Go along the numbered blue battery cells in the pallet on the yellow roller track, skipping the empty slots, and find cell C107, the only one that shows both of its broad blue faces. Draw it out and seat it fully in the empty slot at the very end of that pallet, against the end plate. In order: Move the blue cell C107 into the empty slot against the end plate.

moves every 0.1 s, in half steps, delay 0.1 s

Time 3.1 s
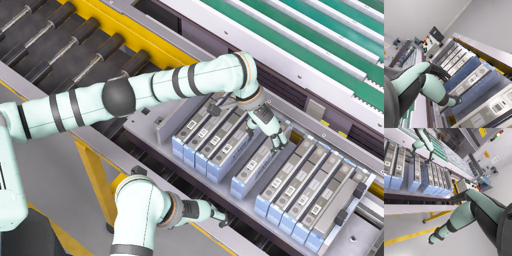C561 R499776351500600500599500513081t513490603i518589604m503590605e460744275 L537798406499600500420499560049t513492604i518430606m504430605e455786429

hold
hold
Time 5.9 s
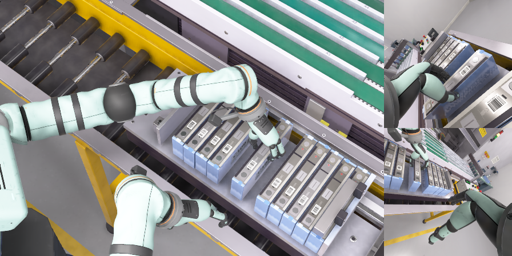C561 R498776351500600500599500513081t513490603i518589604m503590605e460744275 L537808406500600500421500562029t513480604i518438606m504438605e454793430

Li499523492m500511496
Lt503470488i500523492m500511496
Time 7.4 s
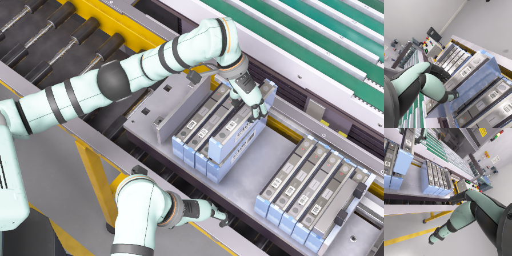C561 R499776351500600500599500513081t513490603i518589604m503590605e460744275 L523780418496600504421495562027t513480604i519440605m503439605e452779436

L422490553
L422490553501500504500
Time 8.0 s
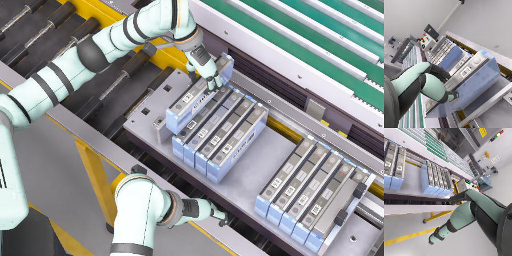C561 R498776351500600500599500513081t513490603i518589604m503590605e460744275 L499781437494600506421491561027t513480604i519440605m503439605e434786462

L476512513
L489504502t505469488m501511497
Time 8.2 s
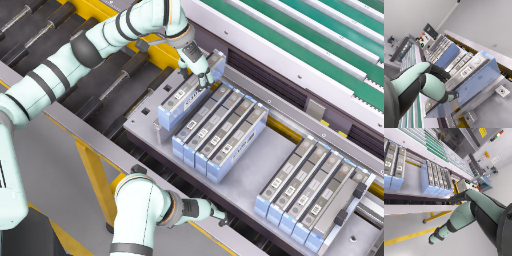C561 R498776351500600500599500513081t513490603i518589604m503590605e460744275 L496783438493600506421490561027t513480604i519440605m503439605e432787463

hold
hold
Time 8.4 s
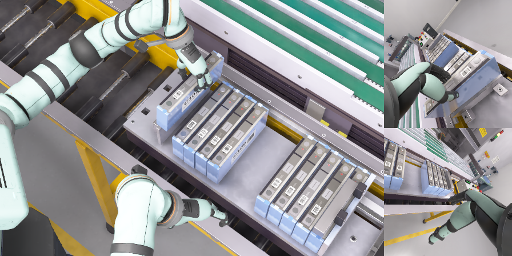C561 R499776351500600500599500513081t513490603i518589604m503590605e460744275 L496784439492599506422490561027t514480605i519440605m504439605e431788464

hold
hold
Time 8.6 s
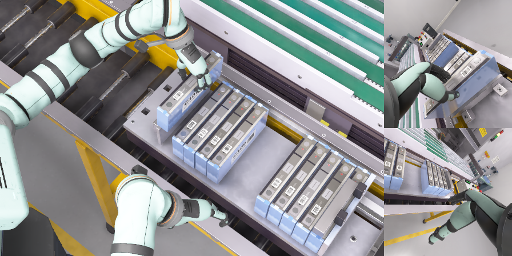C561 R499776351500600500599500513081t513490603i518589604m503590605e460744275 L496784439492599506422490561027t514480605i519440605m504439605e431788464

hold
L498488495
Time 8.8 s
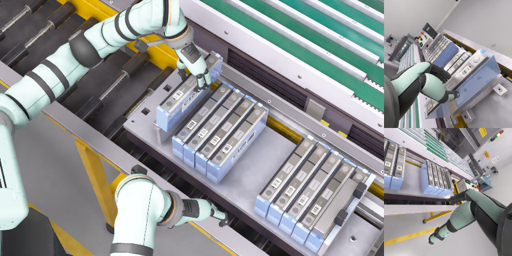C561 R499776351500600500599500513081t513490603i518589604m503590605e460744275 L496784439492599506422490561027t514480605i519440605m504439605e431788464

L496488492
L496488494
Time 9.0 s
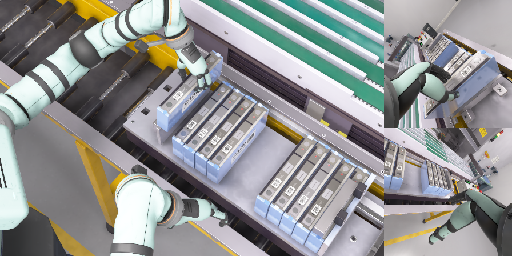C561 R499776351500600500599500513081t513490603i518589604m503590605e460744275 L496784438492599506422490561027t514480605i519440605m504439605e431788464

hold
hold
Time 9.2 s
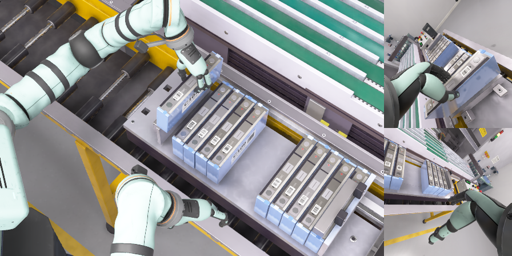C561 R499776351500600500599500513081t513490603i518589604m503590605e460744275 L496784438492599506422490561027t514480605i519440605m504439605e431788464

hold
hold
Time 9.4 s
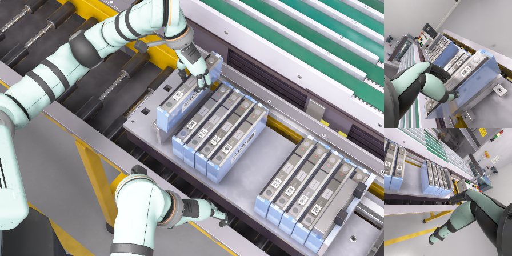C561 R499776351500600500599500513081t513490603i518589604m503590605e460744275 L496784438492599506422490561027t514480605i519440605m504439605e431788464

hold
hold
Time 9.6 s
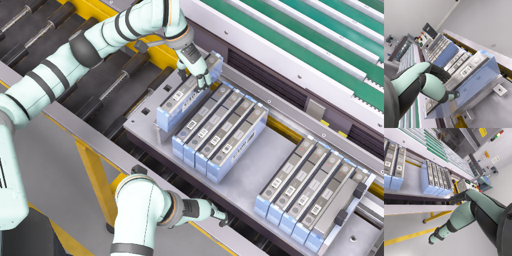C561 R499776351500600500599500513081t513490603i518589604m503590605e460744275 L496784439492599506422490561027t514480605i519440605m504439605e431788464

hold
L498496495502500501500
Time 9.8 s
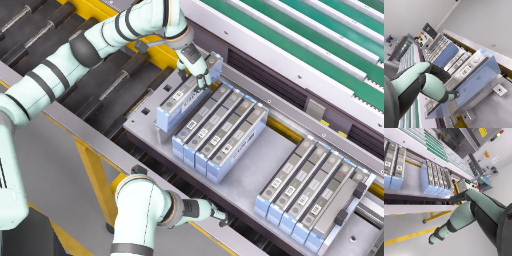C561 R499776351500600500599500513081t513490603i518589604m503590605e460744275 L496784438492599506422490561027t514480605i519440605m504439605e431788464

L499502496e513514488
L499502496502500501500e510516489
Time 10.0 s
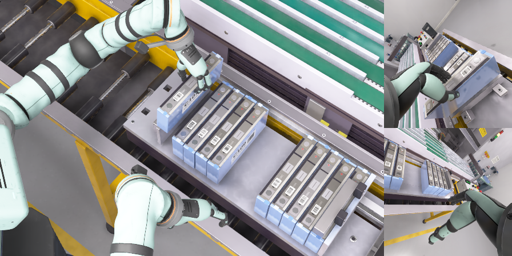C561 R499776351500600500599500513081t513490603i518589604m503590605e460744275 L496785438492599507422489561027t514480605i519440605m504439605e431788464

L500500494e507510492
L501496492e507504492
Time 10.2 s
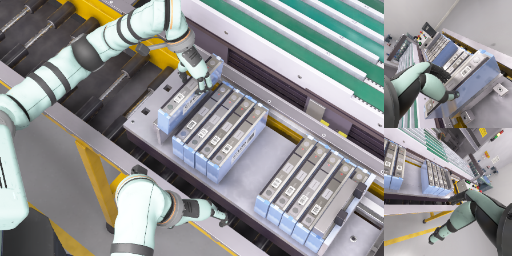C561 R499776351500600500599500513081t513490603i518589604m503590605e460744275 L497787438491599507422489561027t514480605i519440605m504439605e432790463

L503492491
L506488489
